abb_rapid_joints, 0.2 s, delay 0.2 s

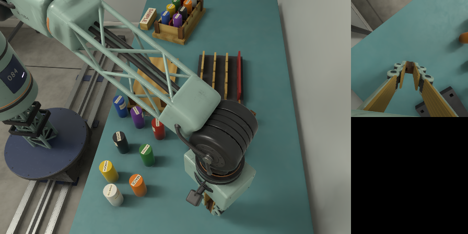R joints 25 67 46 0 66 -74, 995 -460 71, 1 0 -100, -75 66 -1, 21. Torso joints 155. Camera 968 -684 775, -13 56 -82, 99 14 -5
MoveAbsJ [25.5,67.2,46.3,0.0,65.9,-74.0], vmax, fine, tool0;
g_MoveTo 21.1;
Set_torso [155.5];

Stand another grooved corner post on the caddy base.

MoveAbsJ [23.1,61.1,56.0,0.0,62.7,-67.0], vmax, fine, tool0;
g_MoveTo 10.4;
